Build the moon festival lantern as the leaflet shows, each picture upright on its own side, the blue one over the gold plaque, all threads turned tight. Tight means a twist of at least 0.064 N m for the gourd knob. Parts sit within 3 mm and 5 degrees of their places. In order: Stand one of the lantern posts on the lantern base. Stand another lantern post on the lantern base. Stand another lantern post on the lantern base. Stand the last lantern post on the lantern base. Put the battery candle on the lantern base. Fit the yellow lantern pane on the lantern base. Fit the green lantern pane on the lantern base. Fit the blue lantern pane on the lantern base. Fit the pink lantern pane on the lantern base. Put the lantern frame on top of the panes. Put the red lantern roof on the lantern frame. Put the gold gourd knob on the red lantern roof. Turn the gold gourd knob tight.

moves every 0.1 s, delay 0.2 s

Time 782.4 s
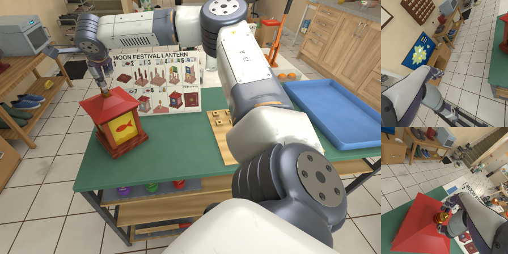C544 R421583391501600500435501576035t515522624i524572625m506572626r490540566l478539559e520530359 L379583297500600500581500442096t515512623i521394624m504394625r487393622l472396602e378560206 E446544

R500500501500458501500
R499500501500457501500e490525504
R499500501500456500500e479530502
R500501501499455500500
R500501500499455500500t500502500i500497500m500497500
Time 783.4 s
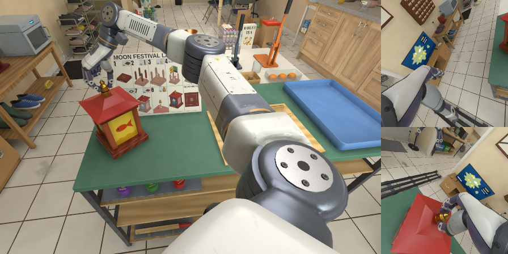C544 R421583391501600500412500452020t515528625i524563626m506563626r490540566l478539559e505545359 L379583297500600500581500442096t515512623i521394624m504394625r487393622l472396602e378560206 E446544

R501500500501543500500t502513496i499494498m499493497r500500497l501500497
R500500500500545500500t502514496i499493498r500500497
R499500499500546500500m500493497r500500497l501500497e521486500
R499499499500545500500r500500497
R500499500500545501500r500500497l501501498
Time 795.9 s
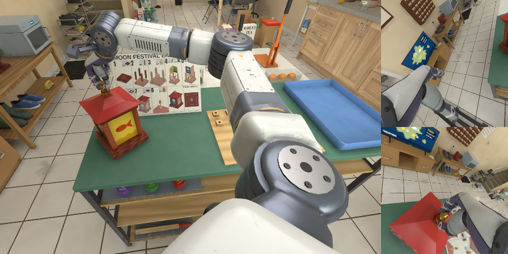C544 R421583391500600499429501571019t515529624i524563625m507563626r490540561l479540555e519542361 L379583297500600500581500442096t515512623i521394624m504394625r487393622l472396602e378560206 E446544

R500501500500555499500
R499501500500556499500t501511497i499495499m499494498l500501499e449492486
R500501500500551498500t500505499i500498499m500497499r500499500l500499500
R500500499500544498500t500499500i500501500m500501500r500499501l500499501
R500501499500529499500t500497500i500503500m500503500
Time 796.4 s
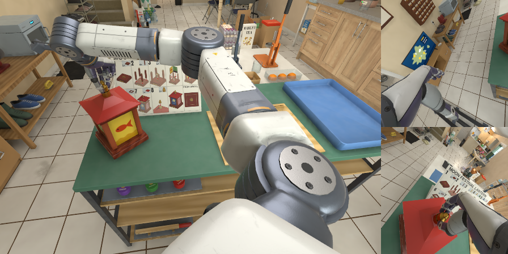C544 R420584391499600500520501598019t515529624i524563625m506563626r490541558l478541552e496540356 L379583297500600500581500442096t515512623i521394624m504394625r487393622l472396602e378560206 E446544

Rt500496500i500505500m500505500
Rt500493500i500508500m500509499r500500503l500500502
Rt500496500i500506500m500507499l501499503
Rm500503500
R500500500499492500500r500500502l501499503
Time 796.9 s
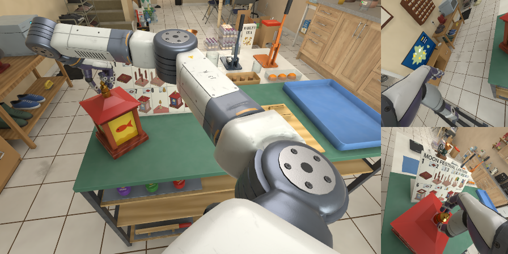C544 R420584391500600500552500586033t515522624i524570625m506571625r490540560l478540554e489541353 L379583297500600500581500442096t515512623i521394624m504394625r487393622l472396602e378560206 E446544

R500500500499477500500r500500502l500500502e522497510
R500500500500463500500r500500502l500500502
R501500500500454500500r500500502
R501500500500449500500l500500501e548500513
R501499500499448501500r500500502l500501501
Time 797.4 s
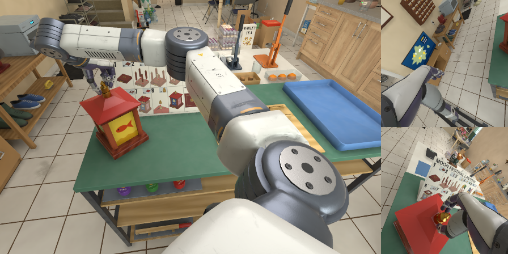C544 R420584391501600499515500599035t515522624i524572625m506572625r491540564l479539558e502541358 L379583297500600500581500442096t515512623i521394624m504394625r487393622l472396602e378560206 E446544

R500499499499448501500
R500500500499449501500l500500501
R500500500500450501500
R500499501500452501500
R500499501499454501500e503507501
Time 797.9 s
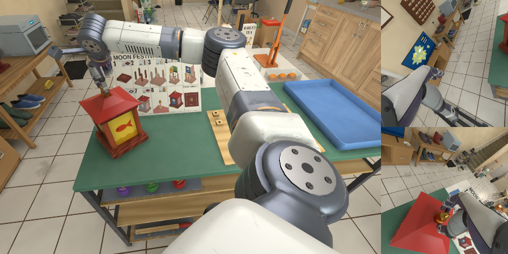C544 R421584391502600500428501569035t515522624i524572625m506572625r491540566l479539560e520544362 L379583297500600500581500442096t515512623i521394624m504394625r487393622l472396602e378560206 E446544

R499500501499455501500
R499500500499456501500
R499501500499456501500
R499499500500457501500t500505500i500496500m500495500
R500500500500468500500t500512500i500488500m500488500
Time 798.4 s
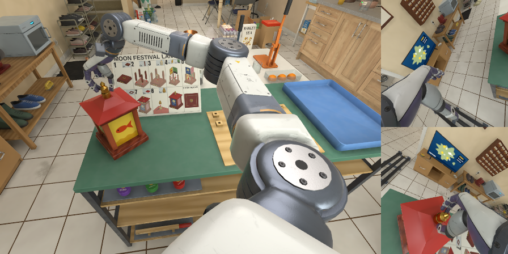C544 R421585391501600500400501493035t515522624i524572625m506572625r491540566l479539560e515549361 L379584297500600500581500442096t515512623i521394624m504394625r487393622l472396602e378561206 E446544

R500500499500485500500m500489500
R500500500500509500500t500503499i499499500m500499499r500501500l500500499
R501500500501529500500t501507497i499501499m500499498r500501498l500501498e529496505
R501500500501540500500t502513496i499499499m500496497r500500497l501500497
R501500500500543500500t501510497i499497498m500496498l501501497
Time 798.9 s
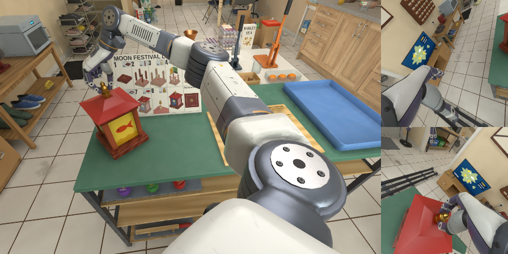C544 R420584391501600500405501469022t515528625i524564625m506564626r491540566l478539559e513549361 L379584297500600500581500442096t515512623i521394624m504394625r487393622l472396602e378561206 E446544

R499499499500545500500t501510497i499495498m499495498r500500497
R499499499500546500500r500500497l501500498
R499499499500547501500t501511497i499493499m500493498l500500498
R499499500500549501500i499494499r499500497l500500498
R499499500500552500500
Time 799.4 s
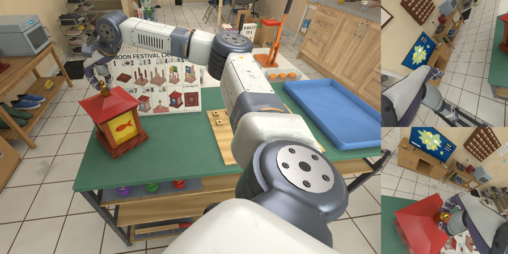C544 R421583391501600500417501556019t515530623i524565625m506564625r491540561l479540555e522544362 L379582297500600500581500442096t515512623i521394624m504394625r487393622l472396602e378560206 E446544

R499500500500553499500t501512497r500501497l500501498
R499500500500553499500
R500500500500554499500e454492489
R500500500500552499500t501507498i500497499m500497499
R500500500500546499500t500501500i500499500m500499500r500500501
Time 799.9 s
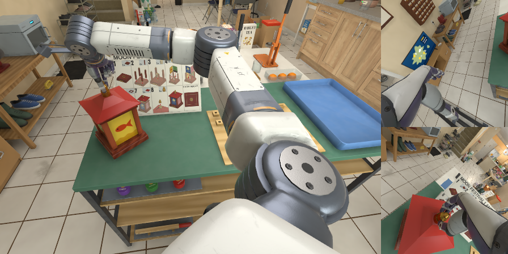C544 R420584391500600499498501600019t514530624i523564625m506563625r491541557l479541552e505540359 L379583297500600500581500442096t515512623i521394624m504394625r487393622l472396602e378560206 E446544

R500500499500536499500t500498500i500502500m500502500l500500501
R501500499500519499500t500497500i500504500m500504500
R501501499499506499500t501495500i500507500m500507500r500499501l500499501
Rt501495500i500505500m500506500r499500503l500499504
Rr500500504
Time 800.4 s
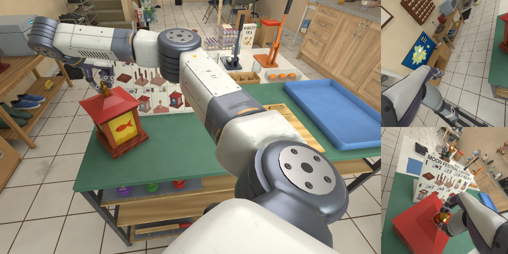C544 R421584391500600500548500588025t514527624i524567625m507567625r491541558l478541553e491541354 L379583297500600500581500442096t515512623i521394624m504394625r487393622l472396602e378560206 E446544

R500500500500494499500i500501500r500499503l500499504
R499500500500480500500r500500502l501499503e519496508
R500500500500466500500r500500502l500500502
R502500500500457500500r500500502l500500501
R502499500499452500500r500500502l500500501
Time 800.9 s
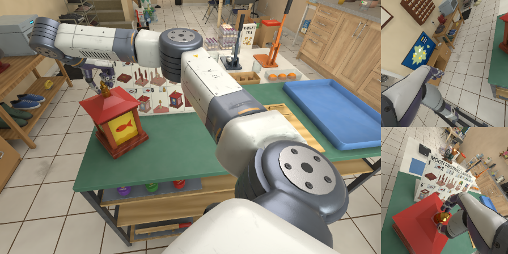C544 R420584391501600499529500596034t515523624i524571625m507572625r490540563l479539558e498540357 L379583297500600500581500442096t515512623i521394624m504394625r487393622l472396602e378560206 E446544

R501499500499450501500e545503510
R500500500499450501500
R500499500500450501500
R500499500500450501500r500500501
R500499501499452501500
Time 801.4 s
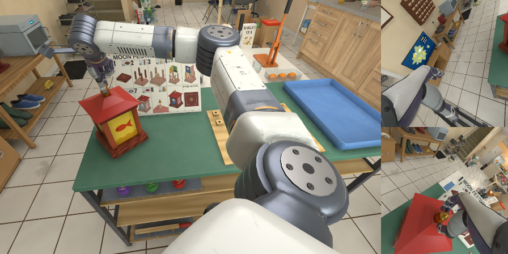C544 R421583391502600499444501583034t515522624i524571625m507572625r490540565l478539560e518542361 L379582297500600500581500442096t515512623i521394624m504394625r487393622l472396602e378560206 E446544

R500500501499454501500e505508501
R500500501499454501500
R500500501500454501500
R499500500500455501500
R499500500500459501500t500504500i500496500m500495500
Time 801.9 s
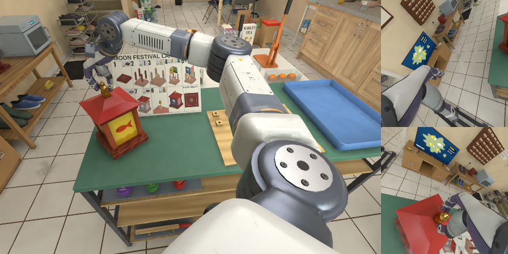C544 R421584391501600500401501510034t515522624i524571625m507572625r490540566l478539560e518548362 L379583297500600500581500442096t515512623i521394624m504394625r487393622l472396602e378560206 E446544

R499500500500471500500t500511500i500489500m500488500
R500500500500485500500i500489500m500488500
R501499500500508500500t500501500i500501500m500500499e508497502
R501500500500528500500t501505498i499502499m499501498r500501498l501500498
R501500500500539500500t502511496i499499498m499498497r500500497
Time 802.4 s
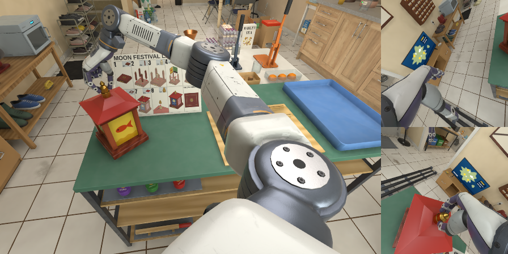C544 R421584391500600500408500461020t515528625i524563626m507563626r490540566l478539560e510549360 L379584297500600500581500442096t515512623i521394624m504394625r487393622l472396602e378560206 E446544

R500500499500543500500t501512496i499496498m500496498r500500497l501500497
R499500499500544500500t501511497i499494499m500494498r500500497e520488501
R499499499500545500500t501510498r500500497l501500497
R499499499500546500500r500500497
R499500500500548500500i500494499m500494499r500500497l500500498
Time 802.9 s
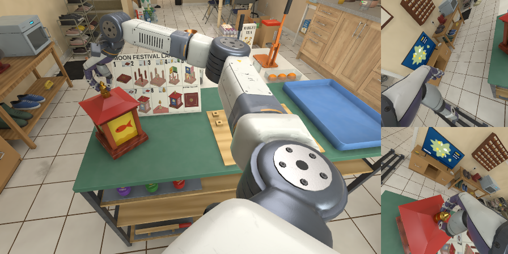C544 R421584391501600500406501533019t515530623i523565625m506564624r490540562l479539556e522544362 L379583297500600500581500442096t515512623i521394624m504394625r487393622l472396602e378560206 E446544

R499500500501549500500t501511497r500500497l500500498
R499500500501551499500e470489495
R499501500500551499500t502512497m500494498r499501498l500501498
R499501500500552499500
R500501500500551499500t501508498i499496499m500496498r500501499
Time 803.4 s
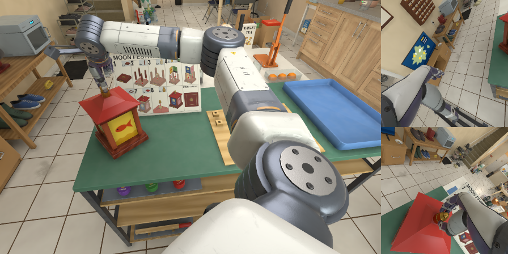C544 R420584391500600499476501597019t514530624i524564625m506563625r490540558l479539553e510540360 L379583297500600500581500442096t515512623i521394624m504394625r487393622l472396602e378560206 E446544

R500501500500546499500t500502500i500499500m500499500r501499501l500499501e456497485
R500501500500537499500t500499500i500502500m500502500
R501500499500521499500t500497500i500504500m500504500
R501501499t501494500i500507500m500507500r500500501l501500501
Rt501493500m500507500r500500502l500500502
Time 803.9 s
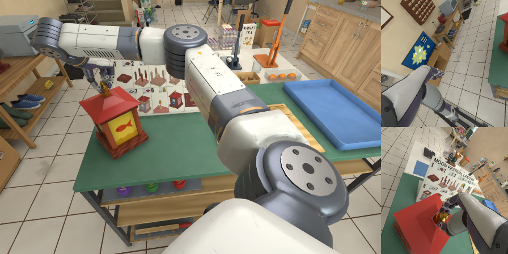C544 R420584391500600500543500590022t514528624i524565625m506565625r491539558l479539553e491539354 L379583297500600500581500442096t515512623i521394624m504394625r487393622l472396602e378560206 E446544

Rt501496500m500504500r499501504l500501504
R500500500499495500500r499500504l500500504
R499500500499480500500l500500503
R500500500500464500500r500500502
R501500500500453500500r500500502l500500502e544499514
